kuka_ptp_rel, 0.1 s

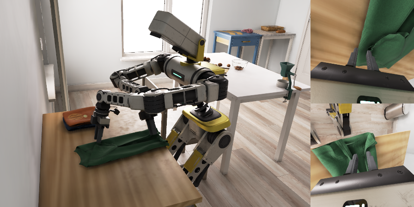R joints 64 33 -88 132 -117 62 -82, 257 35 44, -4 55 -83, 1 84 55, 26. L joints 86 0 -100 68 -104 79 -107, 519 -38 36, 24 8 -97, -3 100 8, 26. Torso joints 292. Base. Camera 803 1041 710, -44 -80 -41, -88 47 3

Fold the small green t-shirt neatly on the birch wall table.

R: PTP_REL {A1 1.35, A2 -1.43, A3 0.63, A4 0.04, A5 1.44, A6 2.12, A7 1.61}
R: GRIP(28.9)
L: PTP_REL {A1 -0.46, A2 0.49, A3 0.52, A4 0.56, A5 -0.10, A6 -1.47, A7 0.04}
